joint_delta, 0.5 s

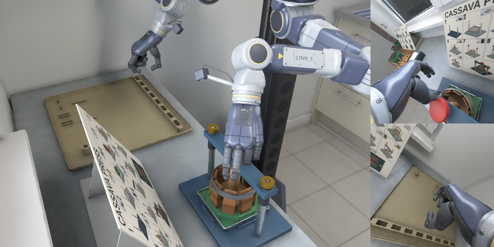R joints 28 103 -96 119 62 -86 104, 430 -74 204, 0 0 -100, 99 -17 0, 20, tips 16 23 106, 17 71 108, 6 43 74, -10 41 66, -21 39 60. L joints 77 85 -80 100 52 -86 67, 484 454 222, 0 0 -100, -68 -73 0, 46, tips 9 -21 123, 24 -82 125, 6 -81 125, -10 -40 66, -21 -39 60. Torso joints 604. Base. Camera 860 855 725, -43 -68 -59, -84 54 -1

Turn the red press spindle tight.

R497500499501499498503501t500500500i500500500m500500500r500500500l499500500 L507492493598476343714511t509511501i500500500m500499500r500500499l499500500 T501 B500500499
